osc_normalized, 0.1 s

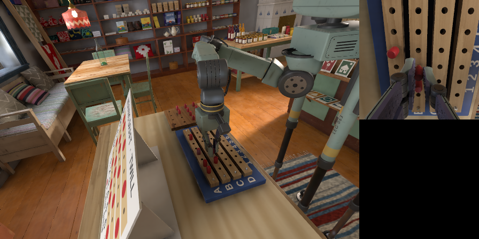R 566 243 85, 0 0 -100, -94 -33 0, 10. Base. Camera 604 661 472, 11 -83 -54, -99 -6 -11

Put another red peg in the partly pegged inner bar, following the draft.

[0.000, 0.001, -0.024, 0.000, 0.000, 0.000, 1.00, 0.000, 0.000, 0.000]
